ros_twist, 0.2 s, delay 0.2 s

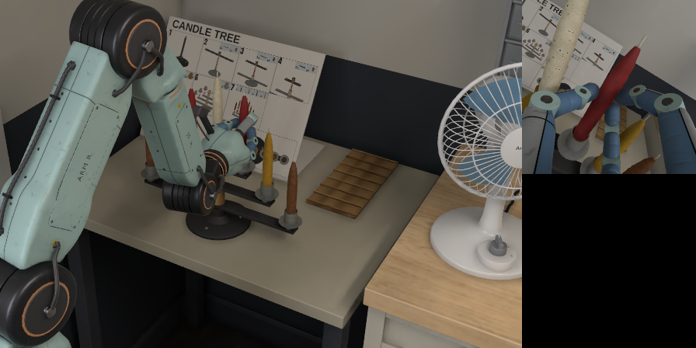R 566 -14 254, 99 14 -2, 14 -99 -1, 16, tips 0 -21 147, 11 10 143, -9 10 143. Base. Camera -615 -683 1039, 74 39 -55, 49 -87 2

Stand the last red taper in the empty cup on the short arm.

twist: {linear: {x: 0.000, y: 0.000, z: -0.020}, angular: {x: 0.00, y: 0.00, z: 0.00}}
gripper: {position: 0.001}
thumb: {thumb_x: 0.000, thumb_y: 0.000, thumb_z: 0.000}
index: {index_x: 0.000, index_y: 0.000, index_z: 0.000}
middle: {middle_x: 0.000, middle_y: 0.000, middle_z: 0.000}
cmd_vel: {linear: {x: 0.000, y: 0.000}, angular: {z: 0.00}}
